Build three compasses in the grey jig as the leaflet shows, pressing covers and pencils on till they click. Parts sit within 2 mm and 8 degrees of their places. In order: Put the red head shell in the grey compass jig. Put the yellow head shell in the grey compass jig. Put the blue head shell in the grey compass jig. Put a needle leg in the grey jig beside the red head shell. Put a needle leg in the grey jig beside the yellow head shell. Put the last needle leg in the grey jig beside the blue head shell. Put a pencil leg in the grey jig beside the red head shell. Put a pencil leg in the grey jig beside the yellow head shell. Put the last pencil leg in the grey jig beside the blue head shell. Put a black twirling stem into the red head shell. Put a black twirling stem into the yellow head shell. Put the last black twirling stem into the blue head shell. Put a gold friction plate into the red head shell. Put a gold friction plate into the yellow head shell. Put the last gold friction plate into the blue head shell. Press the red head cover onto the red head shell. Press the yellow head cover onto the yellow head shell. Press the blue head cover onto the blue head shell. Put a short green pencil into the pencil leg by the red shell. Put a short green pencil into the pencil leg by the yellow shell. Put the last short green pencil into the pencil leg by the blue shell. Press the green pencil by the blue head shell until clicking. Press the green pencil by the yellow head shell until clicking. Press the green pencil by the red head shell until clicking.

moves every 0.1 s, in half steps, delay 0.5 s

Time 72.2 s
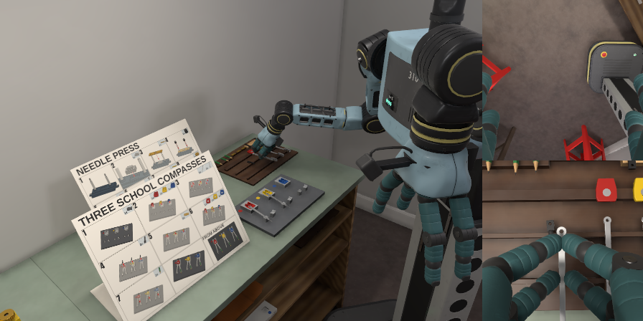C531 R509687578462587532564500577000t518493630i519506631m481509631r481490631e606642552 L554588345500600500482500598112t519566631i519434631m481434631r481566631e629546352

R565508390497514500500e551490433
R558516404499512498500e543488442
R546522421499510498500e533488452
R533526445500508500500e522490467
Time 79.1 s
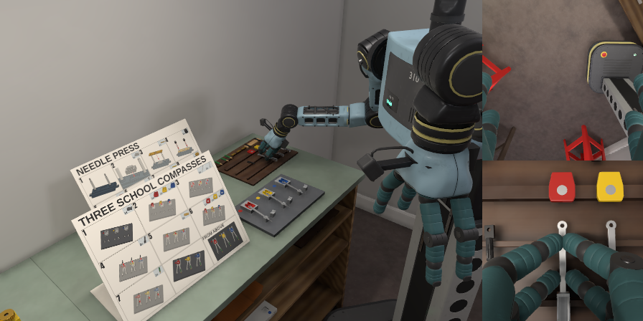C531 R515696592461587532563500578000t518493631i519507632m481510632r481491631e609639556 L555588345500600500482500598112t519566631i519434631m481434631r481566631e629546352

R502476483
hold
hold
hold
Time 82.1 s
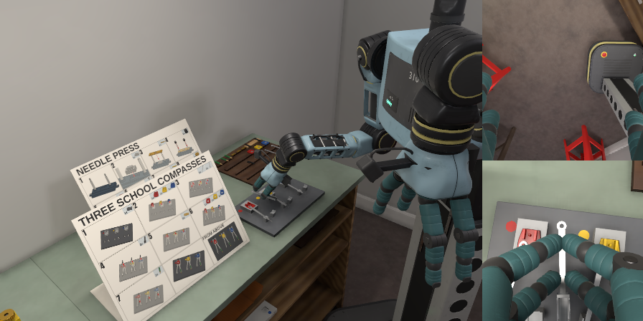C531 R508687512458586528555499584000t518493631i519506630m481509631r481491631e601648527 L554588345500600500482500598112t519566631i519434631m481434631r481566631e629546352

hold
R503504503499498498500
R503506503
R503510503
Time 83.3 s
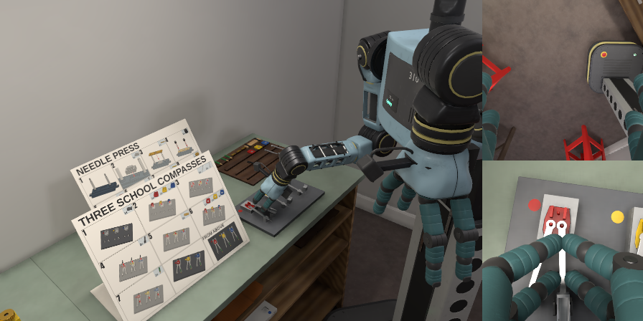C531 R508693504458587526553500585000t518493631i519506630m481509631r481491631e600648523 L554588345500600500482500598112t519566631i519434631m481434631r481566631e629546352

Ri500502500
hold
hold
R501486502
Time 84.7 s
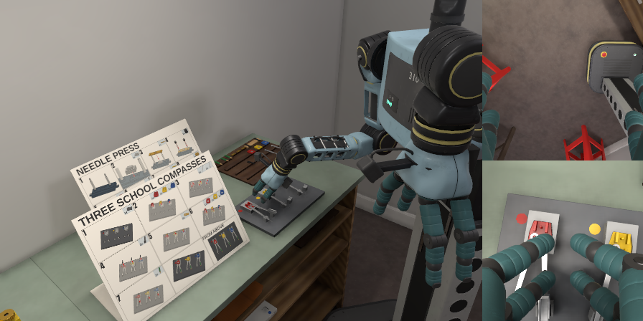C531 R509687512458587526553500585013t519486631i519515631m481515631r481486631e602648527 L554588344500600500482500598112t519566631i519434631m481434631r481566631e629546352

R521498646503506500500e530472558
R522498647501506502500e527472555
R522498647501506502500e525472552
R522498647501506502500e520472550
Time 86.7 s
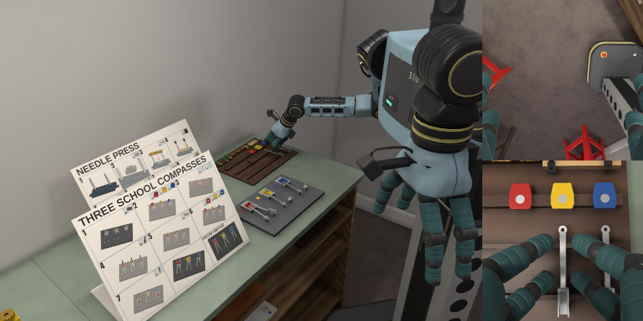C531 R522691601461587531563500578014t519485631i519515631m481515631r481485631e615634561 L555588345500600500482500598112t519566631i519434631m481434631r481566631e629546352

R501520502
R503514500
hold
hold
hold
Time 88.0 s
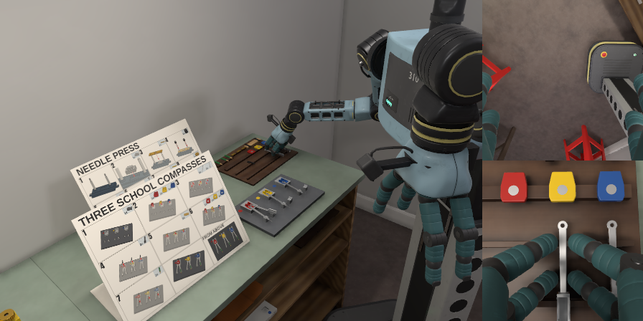C531 R522697601461587531563500577006t518489631i519512631m481511631r481489631e614635560 L555588345500600500482500598112t519566631i519434631m481434631r481566631e629546352

R501488502t500502498i500496497m500493497r500506497
R502472499m500494498
R502462496
R501460489i500497499
R500464482e510494502
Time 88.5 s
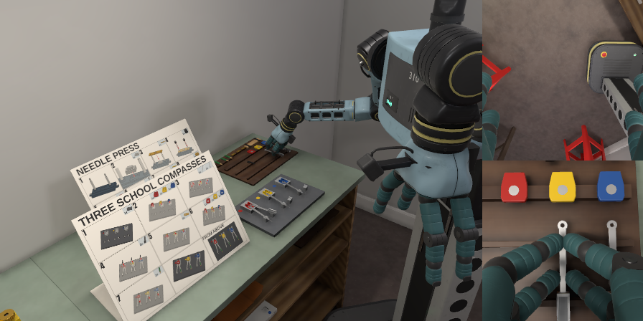C531 R522697601461587531563500577000t518494632i519508632m481510632r481490632e614635560 L555588345500600500482500598112t519566631i519434631m481434631r481566631e629546352

R502476483e508494501
R501486489
hold
hold
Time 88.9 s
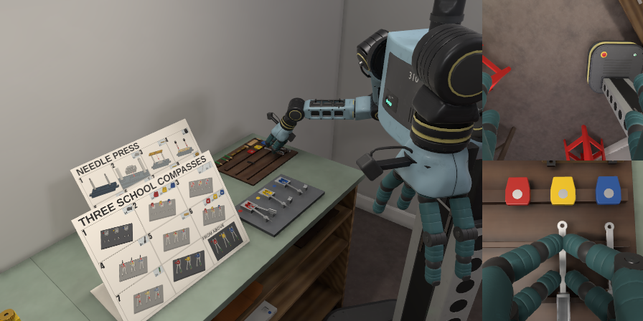C531 R522693601461587531563500578000t518494630i519507630m481509631r481491631e615635560 L554588345500600500482500598112t519566631i519434631m481434631r481566631e629546352

hold
R501492489
R501486476
R501482445500498500500
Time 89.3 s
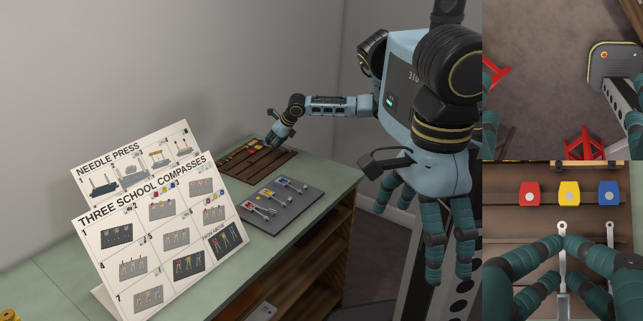C531 R522689598461587531563500577000t518494630i519507630m481509631r481491631e616634561 L555588345500600500482500598112t519566631i519434631m481434631r481566631e629546352

R503484415500496500500e517508473
R503490387500494500500e519512464
R503494371500494500500e517514458
R502496364500494500500e513518453
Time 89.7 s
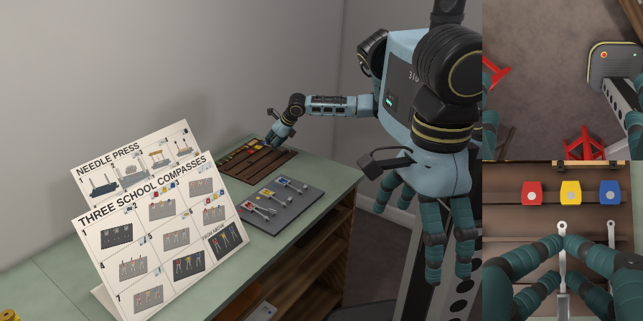C531 R522688597461587531563500577000t518494630i519507630m481509631r481491631e617634560 L554588345500600500482500598112t519566631i519434631m481434631r481566631e629546352

R503498361498494501500e509518451
R502500359498492501500e505520449
R502500359498492501500e501518448
R501500359500492500500e498518447
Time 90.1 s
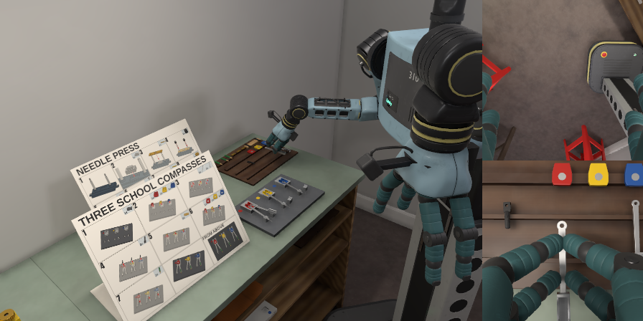C531 R522686584461587531561500579000t518494630i519507630m481509631r481491631e619635557 L555588345500600500482500598112t519566631i519434631m481434631r481566631e629545352

R503500361e494518445
R502502364497494500500e491518445
R503506368497494500500e490516446
R503514384497492500500
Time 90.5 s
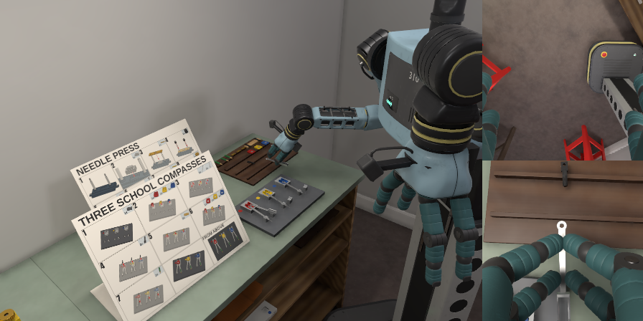C531 R522686561460586530559500581000t518494630i519507630m481509631r481491631e621638549 L555588345500600500482500598112t519566631i519434631m481434631r481566631e629546352

R503522405
R503526433
R501524458
R501516479500498500500
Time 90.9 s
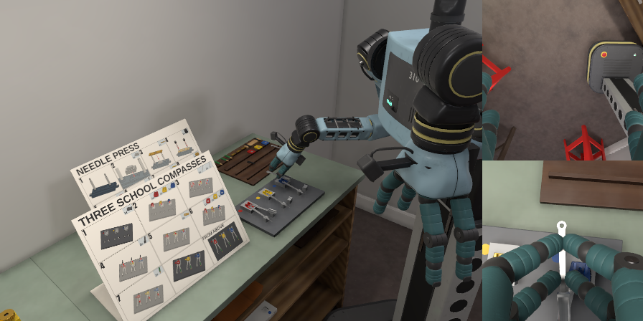C531 R522686539459586529556499583000t518494630i519507630m481509631r481491631e620641540 L555588345500600500482500598112t519566631i519434631m481434631r481566631e629546352

R502510490
hold
hold
hold
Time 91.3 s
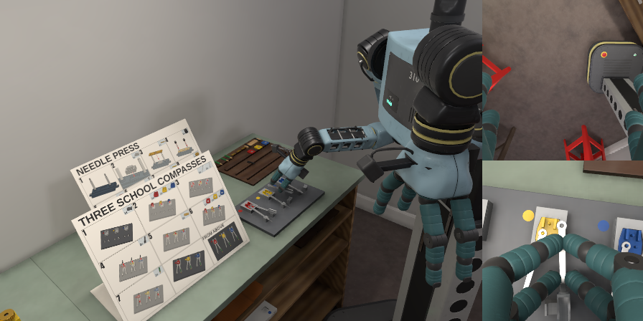C531 R523689524458587527554500584000t518494630i519507630m481509631r481491631e619643533 L555588345500600500482500598112t519566631i519434631m481434631r481566631e629546352

R500504503
R500508503
R500510503
R501512504
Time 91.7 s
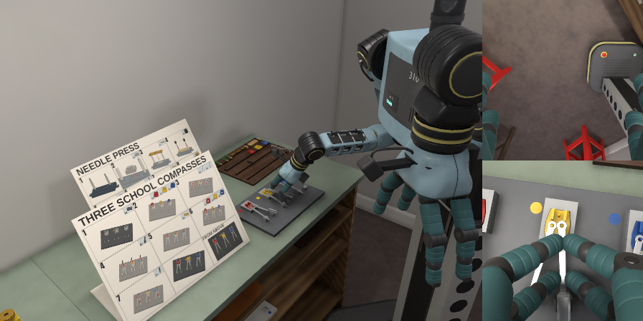C531 R523691522458587527553499585000t518494630i519507630m481509631r481491631e618643531 L555588345500600500482500598112t519566631i519434631m481434631r481566631e629546352

R501512504
R503512503
R501508502t500499500i500499500m500497499r500503499
Rt500496500i500503500m500501499r500499499
Rt500493501i500506501m500504500r500496500
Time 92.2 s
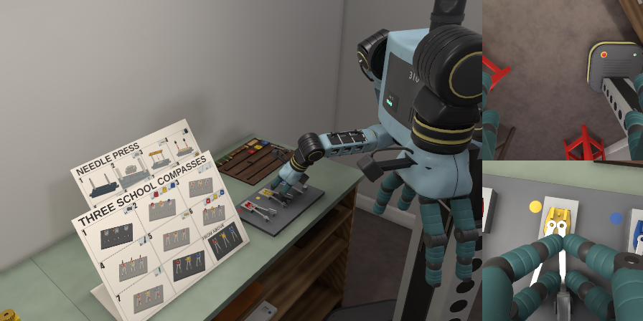C531 R523692522458587527553499585000t518494630i519507630m481509631r481491631e618643531 L555588345500600500482500598112t519566631i519434631m481434631r481566631e629546352

Rm500504500r500496500
Rr500496500
Ri500502500r500498500
hold
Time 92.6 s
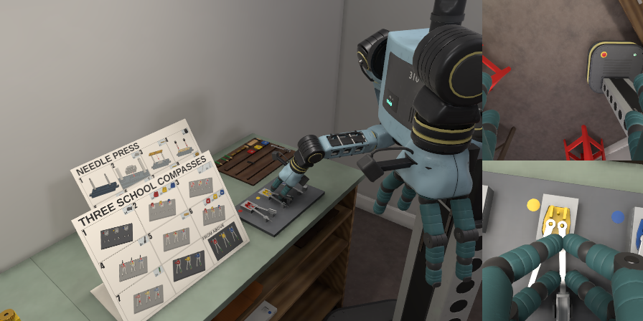C531 R523694522458587527553499585000t518493631i519507631m481510631r481491631e618643531 L555588345500600500482500598112t519566631i519434631m481434631r481566631e629546352

hold
R501486502
R502472506e501500507
R503458526498502501500e505498516
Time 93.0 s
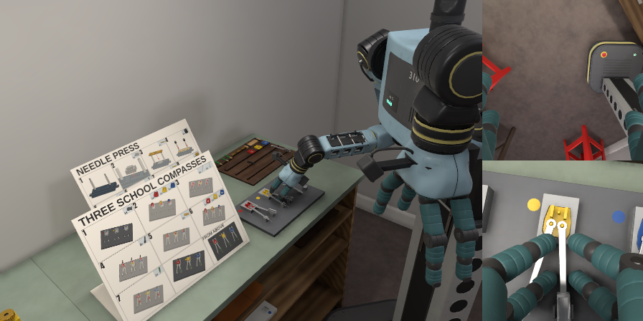C531 R522694522458587527553499585010t519487631i519513631m481514631r481486631e618643531 L555588345500600500482500598112t519566631i519434631m481434631r481566631e629546352

R505454553t500498500i500502500m500501500r500499500e510494528
R507462587500504500500e514488540
R510476613500504500500e519482549
R510488629500506500500e521478555
R511494633500506500500e520476556
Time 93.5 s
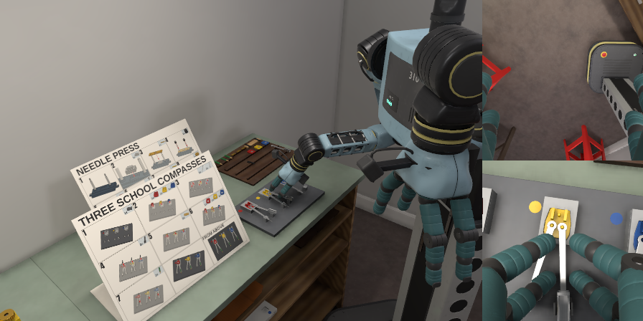C531 R523691522458587527553500585010t519487631i519513631m481514631r481486631e618643531 L554588345500600500482500598112t519566631i519434631m481434631r481566631e629546352

R510496636e517476556
R512498638500506500500e516474554
R512498638501506502500e512474552
R512498638503506500500e509474549
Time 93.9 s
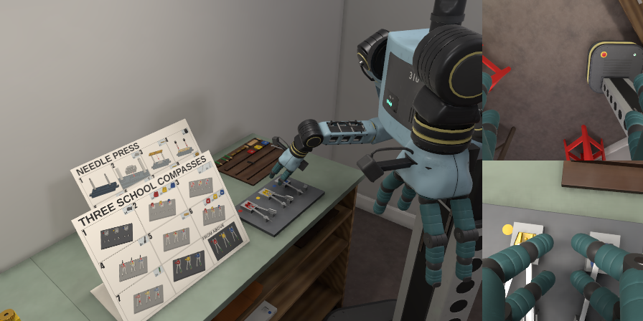C531 R524686535458587527555500584014t519485631i519515631m481515631r481485631e620641537 L555588345500600500482500598112t519566631i519434631m481434631r481566631e629546352

R512498638503506500500e504474549
R510498636501506502500e501476548
R510498636500506500500e497476547
R510500636500506500500e494478546
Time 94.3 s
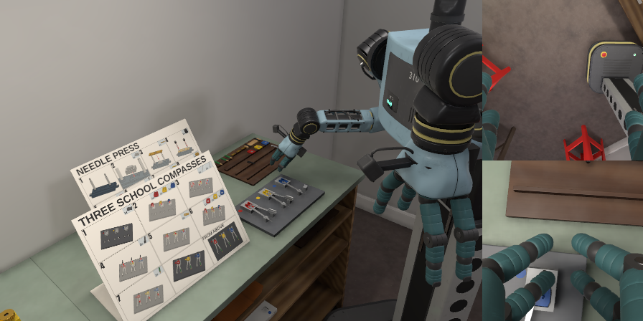C531 R525686557459587528557501582014t519485631i519515631m481515631r481485631e624637546 L555588345500600500482500598112t519566631i519434631m481434631r481566631e629546352

R511504633500506500500e489478543
R510510626501506502500e486482540
R509516609e484486534
R508524589503504500500e483492524
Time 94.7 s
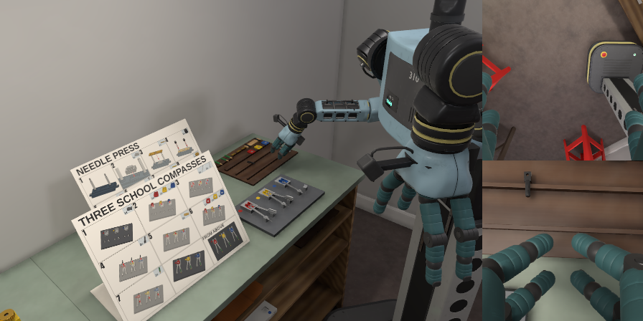C531 R527686579460587529559500580014t519485631i519515631m481515631r481485631e625633554 L555588345500600500482500598112t519566631i519434631m481434631r481566631e629546352

R508526563
R506524539
R504518520
hold
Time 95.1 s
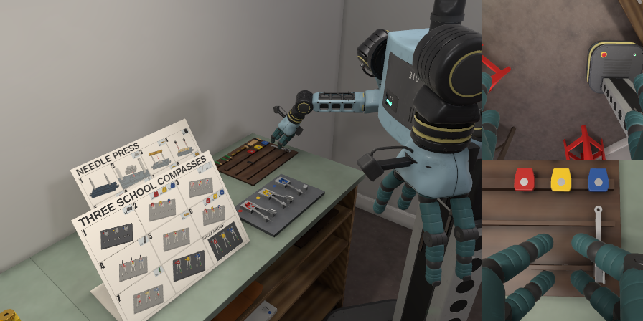C531 R528687600461587530562501579014t519485631i519515631m481515631r481485631e623630561 L555588345500600500482500598112t519566631i519434631m481434631r481566631e629546352

hold
hold
hold
R502510499
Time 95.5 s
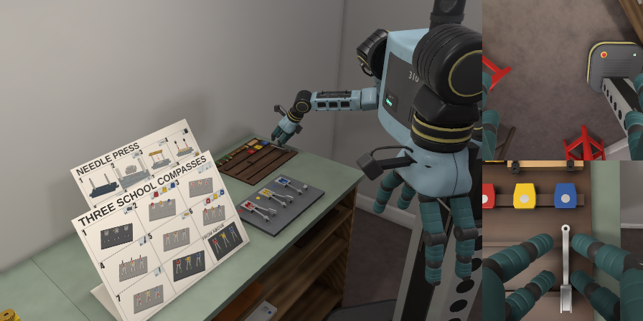C531 R529691610461587531563500578014t519485631i519515631m481515631r481485631e621629565 L555588345500600500482500598112t519566631i519434631m481434631r481566631e629546352

R502520499500502500500
R502526499
R502524499
R500518500
R501512502
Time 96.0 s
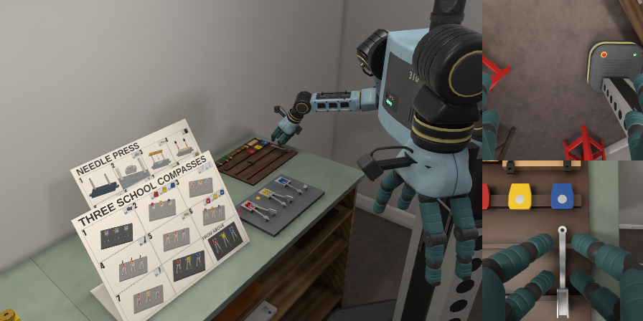C531 R529691610461587532563500578014t519485631i519515631m481515631r481485631e620629565 L555588345500600500482500598112t519566631i519434631m481434631r481566631e629546352

R501508502
hold
hold
Rt500506500i500495500m500494500r500504500
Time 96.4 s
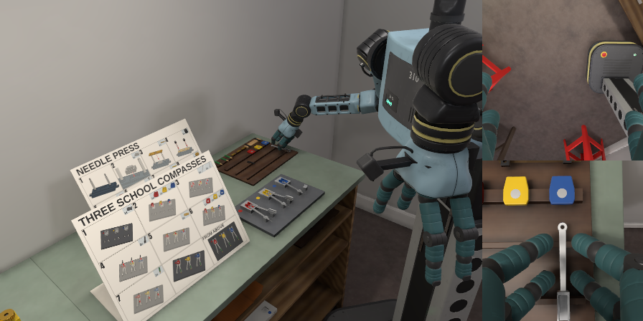C531 R529695610462587532564500577014t519485631i519515631m481515631r481485631e619630564 L555588345500600500482500598112t519566631i519434631m481434631r481566631e629546352

hold
Rt500506500i500495500r500504500
Rt500506500i500495500m500493499r500505500
Rt500505500i500495500m500493499
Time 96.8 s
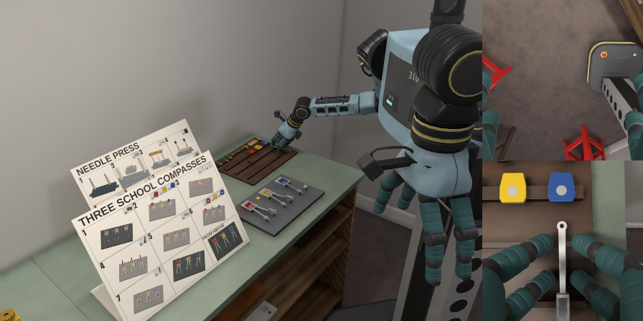C531 R529697610462587532564500577014t519485631i519515631m481515631r481485631e619631563 L555588345500600500482500598112t519566631i519434631m481434631r481566631e629546352

Ri500495500m500493499r500505500
R500500500t500502499i500497499m500495498r500503499
R500496500t500505497i500493496m500490495r500508496
R500488500t500503498i500496497m500493496r500504497
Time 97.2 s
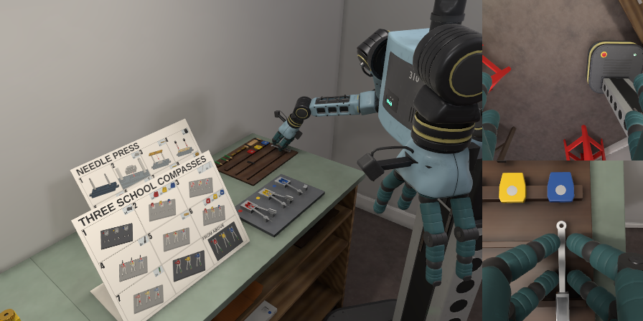C531 R530697610462587532564500577003t518491631i519511631m481511632r481489631e619631563 L555588345500600500482500598112t519566631i519434631m481434631r481566631e629546352

R500474497m500494497
R501462494
R503458487r500505498e515488506
R503464482
R505476483
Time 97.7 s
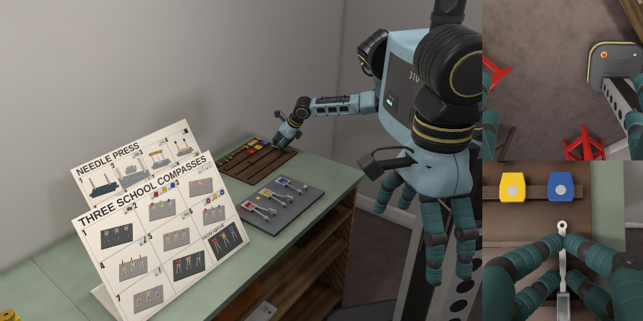C531 R530696610462587532564500577000t518495631i519507631m481509632r481491631e619631563 L555588345500600500482500598112t519566631i519434631m481434631r481566631e629546352

hold
hold
Rt500502499
hold
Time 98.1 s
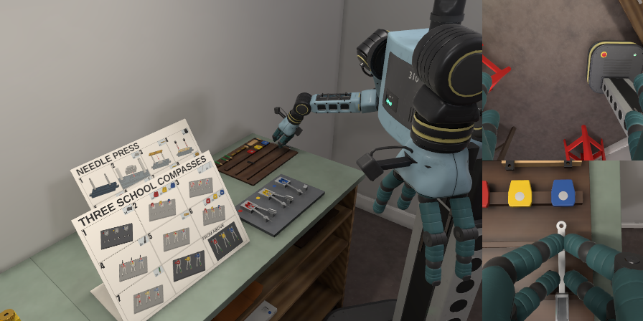C531 R529692609461587532564500577000t518495631i519508631m481508631r481490631e620630564 L555588345500600500482500598112t519566631i519434631m481434631r481566631e629546352

hold
R501490489
R503484472500498500500i500497499
R508480440500496500500
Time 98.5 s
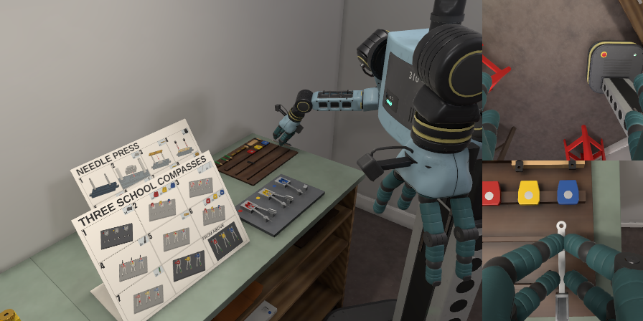C531 R530689607462587532564500577000t518495631i519508631m481508631r481490631e622629564 L555588345500600500482500598112t519566631i519434631m481434631r481566631e629546352

R512484410500494500500e533502468
R516488384498494501500e537504457
R518494367498492501500e538506448
R519498358498492501500e537508441
R518500354499492498500e533508439
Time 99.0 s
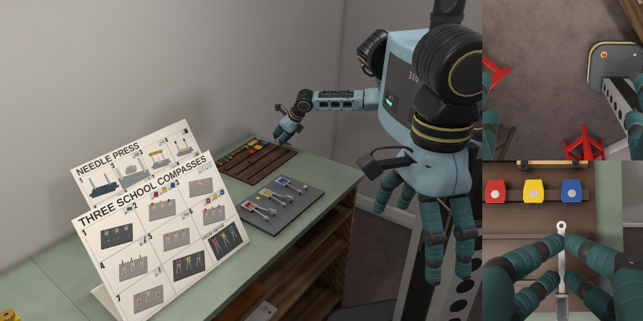C531 R530687605461586532563500578000t518495631i519508631m481508631r481490631e623629563 L554588345500600500482500598112t519566631i519434631m481434631r481566631e629546352

R518500354499492498500e529508438
R516500355497492500500e526508437
R517504357498492501500e523506437
R517506362498492501500
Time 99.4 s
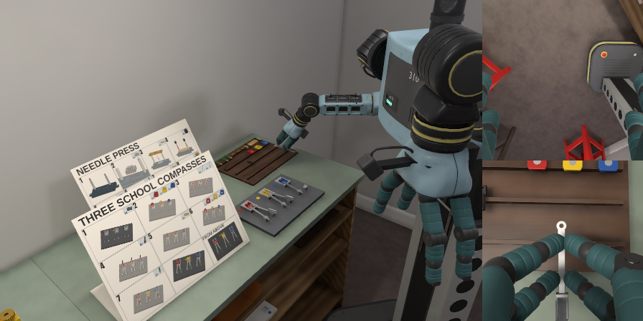C531 R532685587460586531560500580000t518495631i519508631m481508631r481490631e628629557 L555588345500600500482500598112t519566631i519434631m481434631r481566631e629546352

R517514378498492501500
R513522399
R509526428499496498500e503504466
R506526454499496498500t500501499
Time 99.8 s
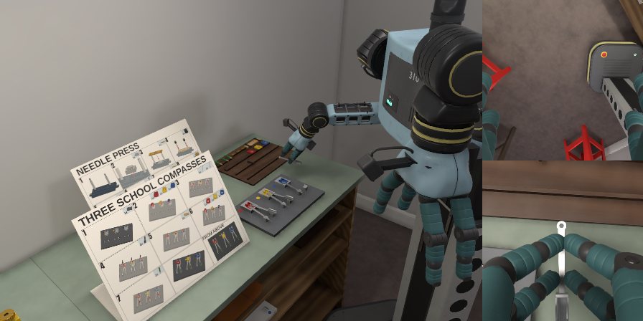C531 R535685563459587529557499582000t518495631i519508631m481508631r481490631e633631547 L555588345500600500482500598112t519566631i519434631m481434631r481566631e629546352

R503518475
hold
Rt500502499
hold
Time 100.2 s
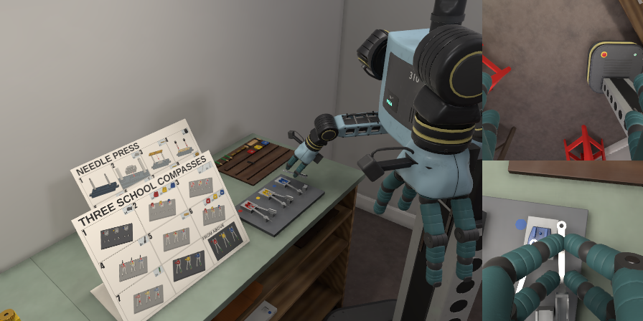C531 R537688544458586527554500584000t518495631i519508631m481508631r481490631e636632537 L555588345500600500482500598112t519566631i519434631m481434631r481566631e629546352

hold
R501506502
R500510503
R500514503t500503499i500496498
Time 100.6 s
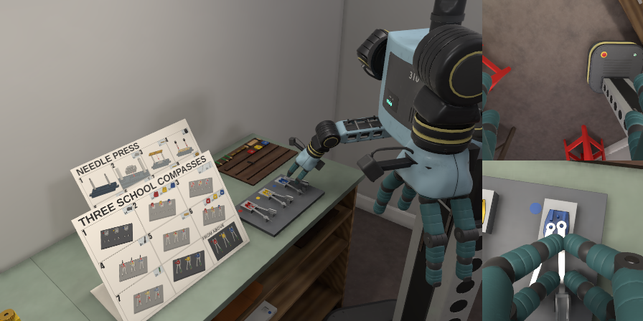C531 R538691539458587527553499585000t518494630i519508631m481508631r481490631e636632534 L555588345500600500482500598112t519566631i519434631m481434631r481566631e629546352

R500514503
R501514502
R501510502
Rt500499500i500499500m500497499r500503499
R501504502t500495500i500503500m500502499r500499500
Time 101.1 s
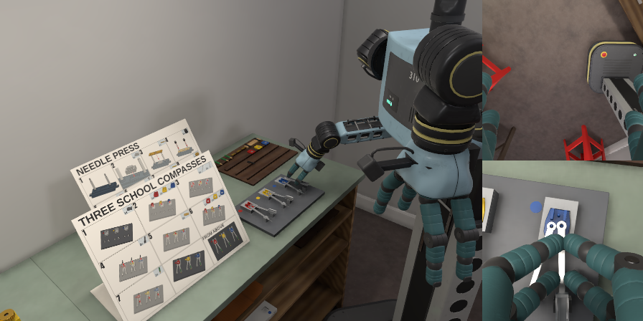C531 R538691539458587526552500585000t518494630i519508631m481508631r481490631e636632534 L555588345500600500482500598112t519566631i519434631m481434631r481566631e629546352

Rt500492501i500506501m500505500r500497500
Rr500497501
Rr500497500
Ri500502500
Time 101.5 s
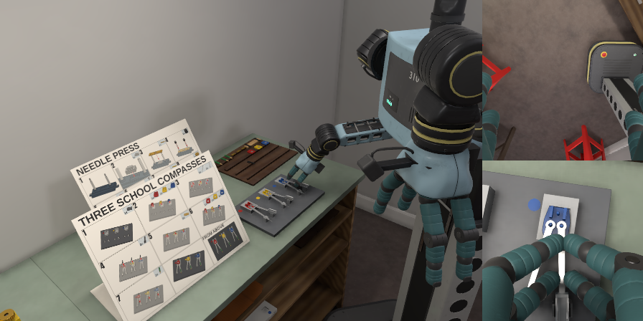C531 R538694539458587526552500585000t518495630i519508630m481508631r481490631e636632534 L555588345500600500482500598112t519566631i519434631m481434631r481566631e629546352

Rr500499500
hold
hold
R501486502
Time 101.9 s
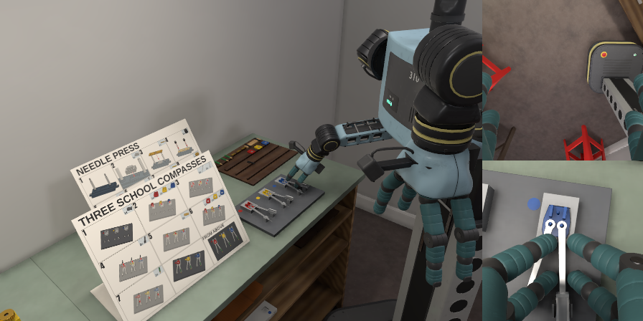C531 R538694539458587526552500585009t519487631i519512631m481513631r481488631e636632534 L555588345500600500482500598112t519566631i519434631m481434631r481566631e629546352

R500470503
R496440508e505496509
R491420520e498500517
R475424551e481510534
R458442581e463520546
R444464605e447524556
R440480613e442522558
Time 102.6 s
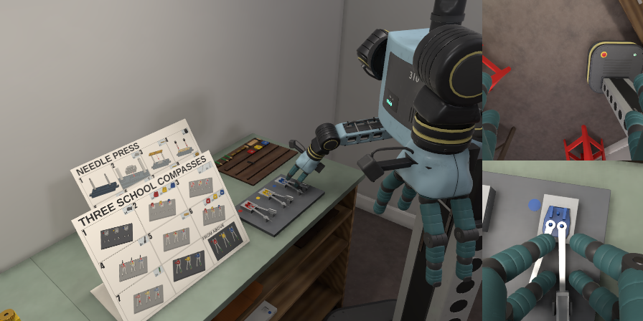C531 R538692539458587526553500585011t519487631i519514631m481513631r481486631e636632534 L555588345500600500482500598112t519566631i519434631m481434631r481566631e629546352

R444490605e445518553
R452496590e453512546
R465496567
R477498547
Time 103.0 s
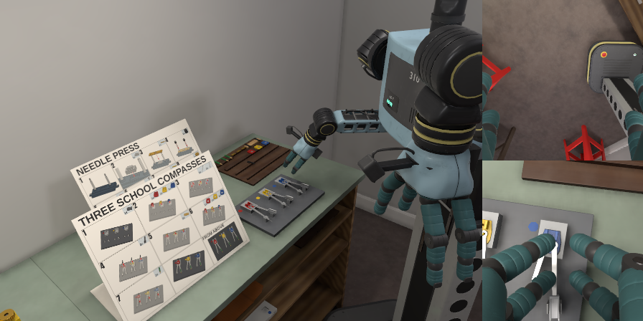C531 R535681545458587526552500585011t519487631i519514631m481513631r481486631e634633538 L555588344500600500482500598112t519566631i519434631m481434631r481566631e629546352

R487498529
hold
hold
hold
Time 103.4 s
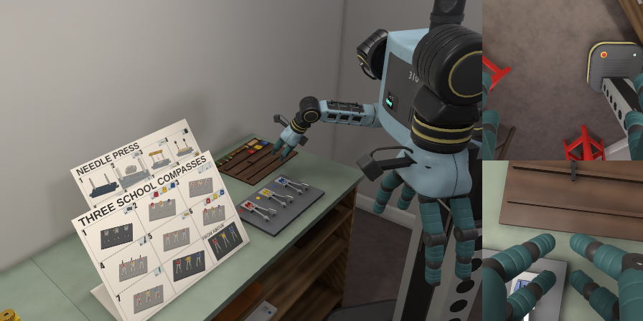C531 R525679562458587526552500585011t519487631i519514631m481513631r481486631e625636547 L554588345500600500482500598112t519566631i519434631m481434631r481566631e629546352

hold
Rt500497501i500503501m500503501r500498501
Rt500485504i500515504m500515504r500485504
Rt500466504i500534504m500534504r500466504
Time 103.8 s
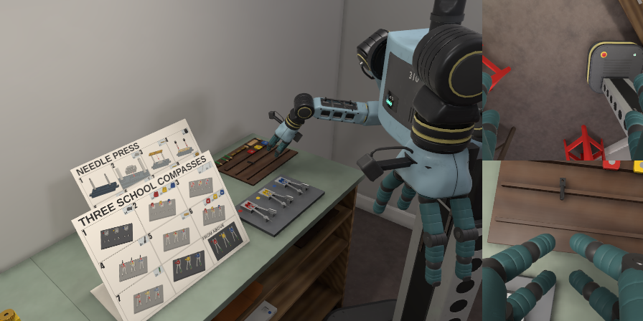C531 R522678568458587526552500585011t519487631i519514631m481513631r481486631e622637550 L555588345500600500482500598112t519566631i519434631m481434631r481566631e629546352

Rt500458500i500545500m500545500r500455500
Rt500462495i500540496m500540496r500460496
Rt500478495
Rt500490497
hold
